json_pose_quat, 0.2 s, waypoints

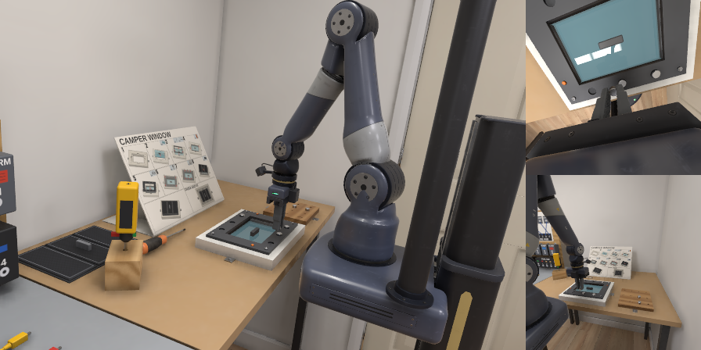R 305 -66 77, 0 -1 -100, 2 -100 1, 14. Base. Camera -28 899 481, 37 -90 -25, -91 -40 11
{"arm": {"position": [0.305, -0.066, 0.077], "rotation": [0.004, 1.000, 0.009, 0.001], "gripper": 0.014}, "base": [0.000, 0.000, 0.000]}

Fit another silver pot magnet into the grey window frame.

{"arm": {"position": [0.304, -0.018, 0.062], "rotation": [0.001, 1.000, 0.011, -0.001], "gripper": 0.000}}
